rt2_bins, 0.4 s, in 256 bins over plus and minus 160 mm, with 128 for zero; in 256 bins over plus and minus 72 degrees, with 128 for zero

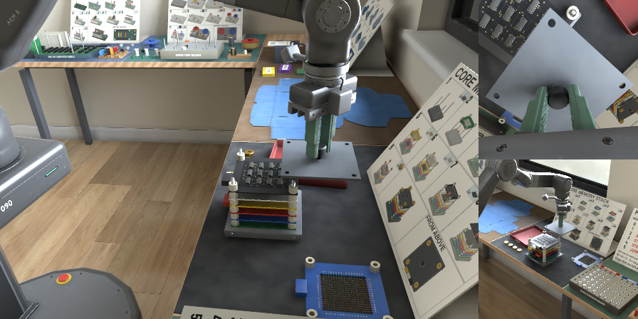R 749 81 920, -1 0 -100, 60 80 0, 23. Base. Camera 789 -516 1241, -26 83 -50, 96 27 -4

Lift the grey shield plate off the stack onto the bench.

0 171 124 72 128 128 128 254 128 128 128
